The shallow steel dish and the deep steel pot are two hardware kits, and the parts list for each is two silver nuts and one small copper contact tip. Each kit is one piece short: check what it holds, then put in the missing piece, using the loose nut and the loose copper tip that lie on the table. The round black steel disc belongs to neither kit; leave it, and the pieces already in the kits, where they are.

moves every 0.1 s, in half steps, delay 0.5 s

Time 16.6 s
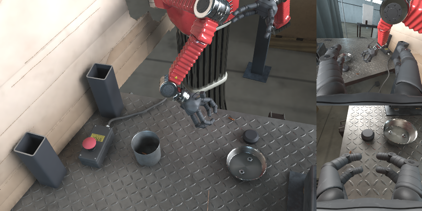C550 R532778464574564479473499404030t518477630i518523631m482523631r482477631e532678509 L572710525435507424424490564126t518574647i518426647m482426647r482574647e628775609

R537524521e532528523
R525518514e523522518
R513510510
R505502504
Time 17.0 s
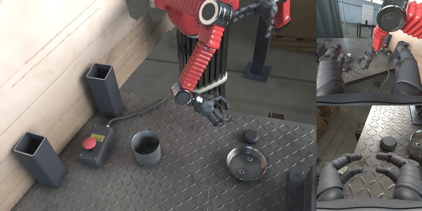C550 R548786473580559495494500400030t518477630i518523631m482523631r482477631e537685511 L572710525435507424424489564126t518574647i518426647m482426647r482574647e628775609

hold
hold
Rt500502501i500499500m500499500r500501500
R498500499t500504501i500496500m500496500r500504500
